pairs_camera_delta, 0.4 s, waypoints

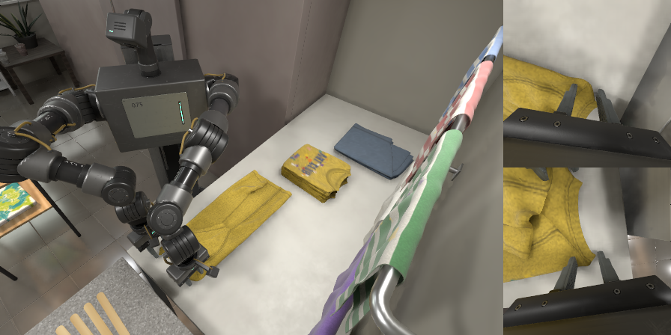R -293 263 863, 15 74 65, -64 57 -51, 38. L -174 329 807, 0 67 74, -64 57 -51, 36. Base. Camera 1649, 4 -70 -72

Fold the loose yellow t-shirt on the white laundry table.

R: position x=+3 y=-1 z=+3 rotation rx=+0.0 ry=-0.3 rz=+0.2 grip=-14 | L: position x=+2 y=+1 z=+4 rotation rx=+0.0 ry=+0.2 rz=+0.4 grip=-12 | base forward=+0 left=+0 turn_left=+0.0
